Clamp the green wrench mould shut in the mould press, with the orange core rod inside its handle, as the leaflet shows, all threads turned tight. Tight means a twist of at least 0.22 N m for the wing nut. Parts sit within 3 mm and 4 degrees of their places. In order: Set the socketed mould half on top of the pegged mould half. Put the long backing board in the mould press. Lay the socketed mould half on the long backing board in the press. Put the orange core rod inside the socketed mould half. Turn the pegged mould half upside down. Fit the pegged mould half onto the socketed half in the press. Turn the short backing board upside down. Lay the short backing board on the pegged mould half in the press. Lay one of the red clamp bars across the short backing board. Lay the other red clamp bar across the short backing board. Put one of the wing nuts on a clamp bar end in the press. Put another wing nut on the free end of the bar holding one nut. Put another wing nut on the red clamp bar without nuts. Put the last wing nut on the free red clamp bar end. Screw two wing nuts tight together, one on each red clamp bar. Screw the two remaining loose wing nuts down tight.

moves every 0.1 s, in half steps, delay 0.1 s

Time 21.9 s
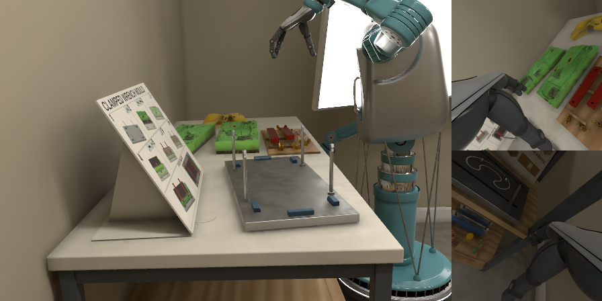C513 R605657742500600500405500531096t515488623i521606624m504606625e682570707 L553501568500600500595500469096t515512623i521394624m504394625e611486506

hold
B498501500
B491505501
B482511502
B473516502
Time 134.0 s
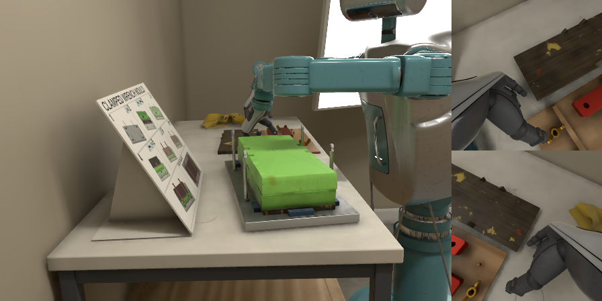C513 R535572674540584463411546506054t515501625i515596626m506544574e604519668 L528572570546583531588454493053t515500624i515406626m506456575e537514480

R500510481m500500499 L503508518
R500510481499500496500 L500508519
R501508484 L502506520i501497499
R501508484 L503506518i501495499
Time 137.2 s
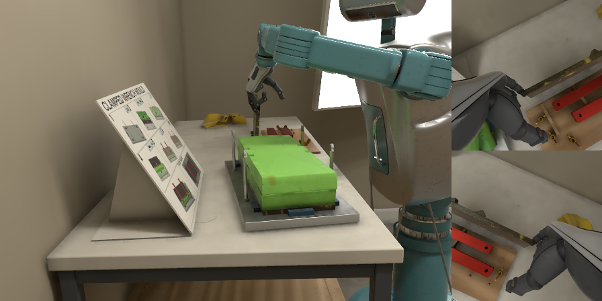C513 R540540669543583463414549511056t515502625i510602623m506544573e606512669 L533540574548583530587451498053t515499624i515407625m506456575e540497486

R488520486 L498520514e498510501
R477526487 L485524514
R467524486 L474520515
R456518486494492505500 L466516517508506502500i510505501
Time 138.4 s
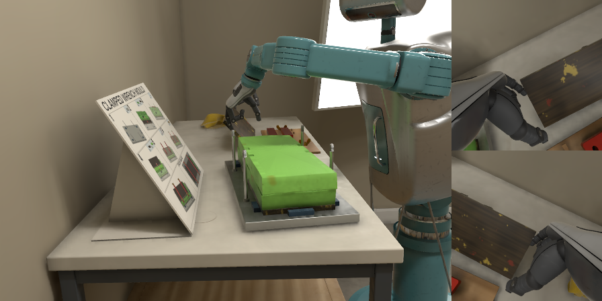C513 R520556671521592465404526511056t515502625i511601624m506544573e602516668 L512555575526592531596474497054t515499624i516405625m506456575e539503487

R467544486496492511500 L480544517505508510500
R469542484 L483544516
R476540484 L486542517
R480538483 L491538516i507505501
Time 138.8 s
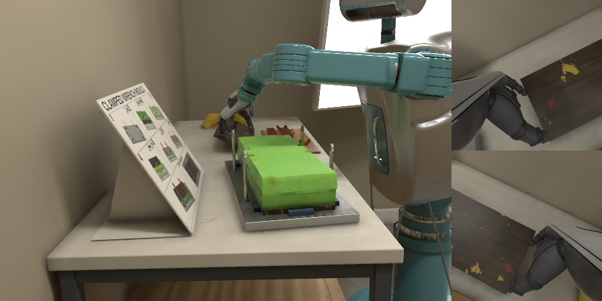C513 R514565671514593466402519511055t515502625i511600624m506544573e599519667 L506565576519593532598481497054t515499624i516406625m506456575e538508488

R484534483 L497532516
R489528482 L502526515e499532502
R491520483i504495502 L504520514t500503500i507501501e499532502
R493510489t500498500i504496502 L503510509t500506500i508497501e499520496
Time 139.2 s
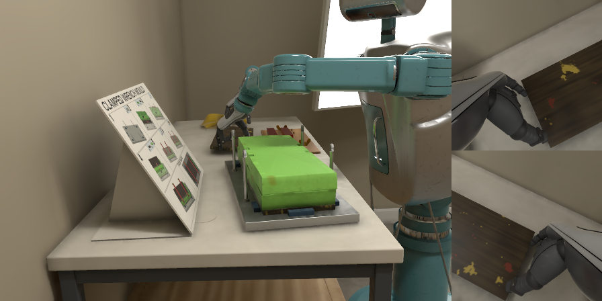C513 R511573671514593466402519511055t515502625i511600624m506544573e596522666 L503573576519593532598481497053t515499624i516407625m506456575e538514489

R497502497t500495500i504497502m500500501 L504500501i507496501
R498498508t500493500i504499501m500500502 L504498489i507495501
R499496516t500501500i504496501 L502498480504506501500t500496500i501502500
R503500524500496506500t500503500i503495500 L501500475502504507500t500497501i496501500m500500499
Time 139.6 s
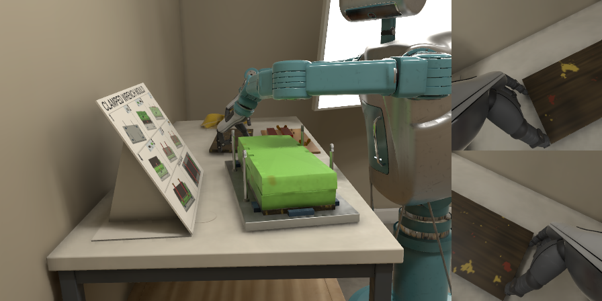C513 R510574673514593465402518509059t515497625i512599625m506544573e595523665 L503574575519593533598482495061t515505624i520402626m506456575e537516487

R507504525500498513500t500501500i501499500 L503504476501500511500i494501499m500500498
R509506517501500517500t499500500i501499500m500500499 L507506483502500515500i496499499
R510508509502500521500t500501500i500499500m500499500 L509508490502500520500t500497499i498502499m500500501
R511508505502502520500t500501500m500500499 L509508492500498519500t500498499i499503499m500500501
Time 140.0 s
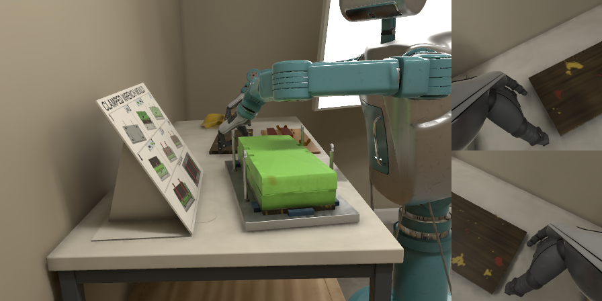C513 R511575677507594465401511508056t515498625i515595625m506544574e597523666 L504575570512593534599489494057t515502625i516404626m506456573e537516481

R508506502500502515500t500501500i500498500m500500499 L507506496500498515500
R504504501500500508500 Li500502500m500500499
Ri501500500m500500501 L500502500501500502500i500500501m499500500
Ri500501500 Lt500499500m500500501
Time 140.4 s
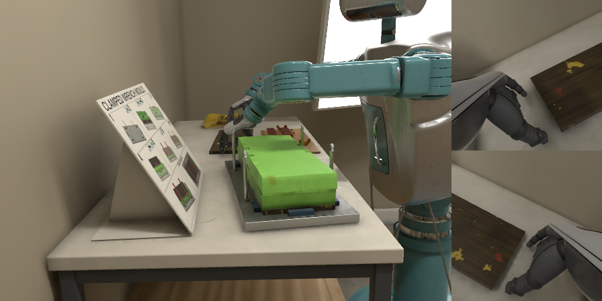C513 R512576678497594466400500509054t515500625i515593625m506544573e604524668 L505576569502594534600500495054t515500624i515407625m506456574e537517480

Lm500500501
R498500499 L498500501
R490508493500502500500 L483508516498502499500i500500499e502500520
R483516486500506500500 L470516530498504499500e504506535
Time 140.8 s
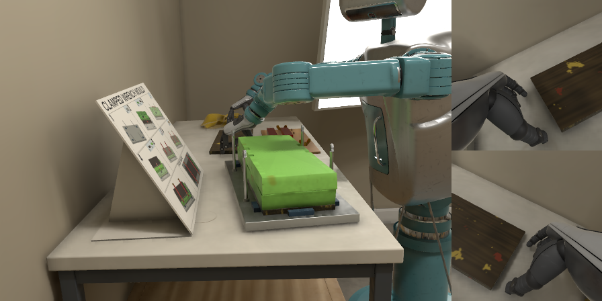C513 R512576678496594466400499509054t515500625i515594625m506544574e604524668 L505576569502594535600500495053t515500624i515407626m506456575e537517479

R486514483 L477512528e505508533
R495504482 L494504521e504504522
R498504480t501502500 L500502519
R499504483 L501502517
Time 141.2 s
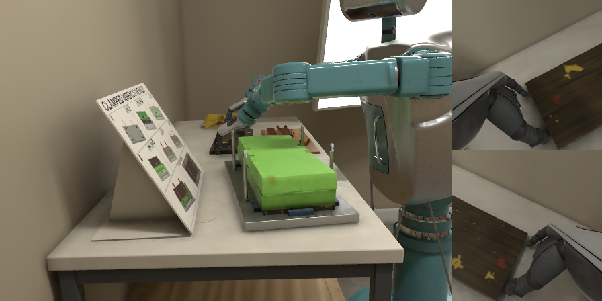C513 R510578674496594466401500511055t514499624i515594625m506544574e603524667 L501578575503594534600500493054t515501624i515407625m506456575e537518486

R497504482 L502504515t501499501
R497504482i500498500m500500499 L503504518t503498501
R498504480 L503504518501502502500t505497501
R498504480m500500498 L505504518t507497501i502499501e501514511
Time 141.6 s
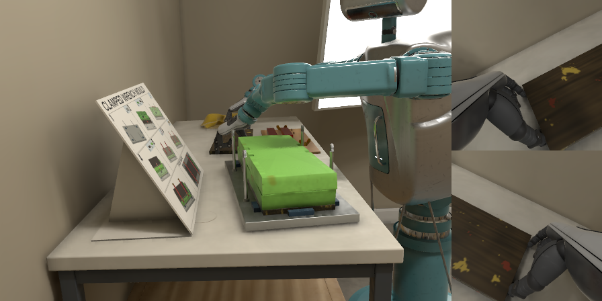C513 R510578673496594467401500512055t510499624i513594625m506544574e604524668 L500578577503594533600500493055t510502624i513408625m506456575e538518488

R497500482 L505498516t509496501e502518507
R495490484 L505490516e503512505
R495470484 L505472516t511496502i505499501
R496452478 L507452511t508498501i504501501m500500499
